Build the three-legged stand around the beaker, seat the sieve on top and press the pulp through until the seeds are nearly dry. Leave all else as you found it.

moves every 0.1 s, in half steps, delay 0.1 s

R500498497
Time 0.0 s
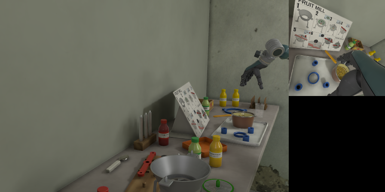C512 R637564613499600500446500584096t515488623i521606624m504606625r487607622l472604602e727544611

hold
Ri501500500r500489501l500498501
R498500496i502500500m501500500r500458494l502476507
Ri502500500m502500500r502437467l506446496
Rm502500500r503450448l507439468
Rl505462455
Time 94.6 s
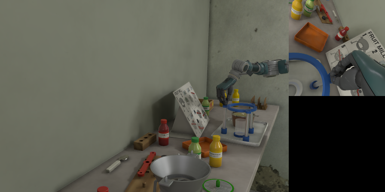C512 R610591635500600500407499462000t515540625i524551626m506551625r490541566l479539560e698553696

Rt501511496i498495498r500500497l501500497
Ri499496498r500500497
Rt501511496i499495498m499496497r500500497l501501498
Rr500500497l501500498
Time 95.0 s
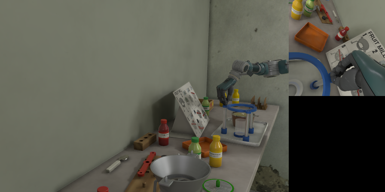C512 R611592635499600500407499462000t515541624i523549625m507549625r490540563l479539557e698553696

Rr500500497l500500498
Rl500500498
Rr500501497l500500498
Rl500501498
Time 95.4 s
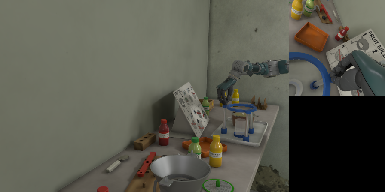C512 R611592635500600500407499462000t514542624i523549625m506549624r490540560l479540554e698553696

R501504496t502510496i499496498m500496498
R501488496t501501498i500504500m500504500r500500501l500500501
R501468496t501488500i502515501m500511500l500500503
R501452496t500480501i501524502m501523502r500499506l500499503e495470503
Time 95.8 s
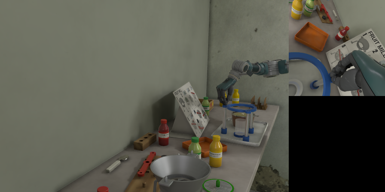C512 R611591635500600500407500462000t515542623i524550625m506550624r490541558l478541552e698552696

R503454497t500481501i500514500m500519501l501498504
R503474497i499510499l501498503
R501492498t500495500r500500502l501499503
Rr500500502
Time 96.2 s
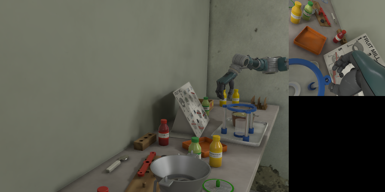C512 R611583635500600500407500462034t515522624i524570625m506572625r490540564l479538557e697547696

Rr500500502
Rl500501501
hold
Rt500499501i500502501m500501501
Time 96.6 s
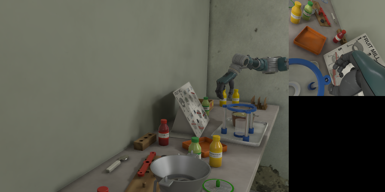C512 R611583635500600500407500462037t515520624i524573625m506573625r490540566l479539559e697547696

Rt500492501i500511502m500507501r500499505l500500502
Rt500480502i499520502m499518502r499500526l502496514
Rt500473499i497527498m498527500r497530552l499512540
Rt500476497m498521500r496563548l493546546
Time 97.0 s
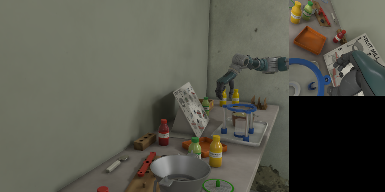C512 R611583635500600500407500462066t515506627i523589628m506585627r490538584l480536569e697547697

Ri498512497m499516498r498564526l492566525
Rr500534504l492552501
Rr501514498l499523494
Rt501500500i500499501m500500499r500503499l501501500
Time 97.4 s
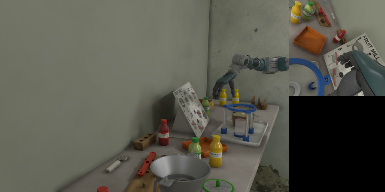C512 R611583635500600500407500462096t515488623i521605624m504605626r487602623l472597606e697547697

R506500508t500506501i500489501m500494500r500496499l502482506
R515502526t500511501i500484501m500488500r500489500l501494503
R528504550t500515501m500487500r500489500l500496502
R538506572t500513500i500491499m500488500r500489500l500496501
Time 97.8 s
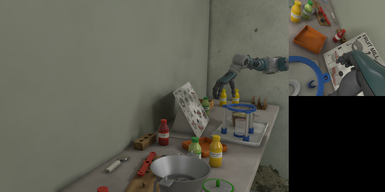C512 R612583639500600500407500462083t515496624i521592626m504597625r487597622l472592608e701548701

R545508589t500512500i500489500m500488500r500489500l500487501
R548508594t500513500i500487500m500488500r500489500l500489501
R550514596494500500500t500513500i500488500m500488500r500488500l500490500e574508561
R548520597487502502500t500511500i500495500m500489500r500489500l500495500
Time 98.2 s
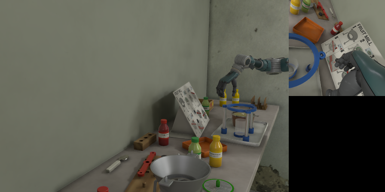C512 R622585659499600499407499462053t515512624i521578625m504582625r487583622l472580609e716551715

R547528599482506503500t500502500i500496500m500495500r500495500l500496500
R547538596475508505500t500502500m500497500r500496500
R547546596465508507500t500502500
R547556596458508512500t501510498i500495499m500497499
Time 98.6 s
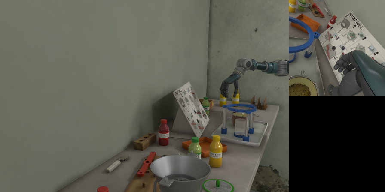C512 R632592680495598483406490467040t515519624i521573625m504574625r487574622l472575609e738558724

R544560590456506515500t500502500i500499500m500499500
R542560583456506515500t500499500i500501500
R533548568464504514500
R525536548475502510500
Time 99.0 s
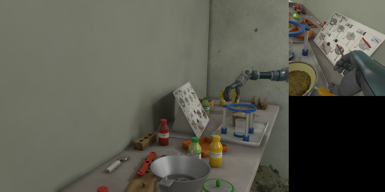C512 R640603698485589456407473477034t515523624i521571625m504572625r487573622l472575609e751567724

R513520525486500507500
R505508507
hold
hold
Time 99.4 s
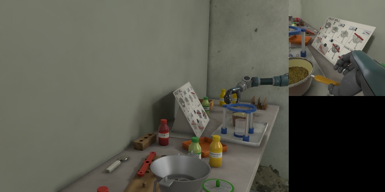C512 R644608705480581445408465482037t515521624i521572625m504573625r487573622l472575609e755573722

hold
hold
hold
hold
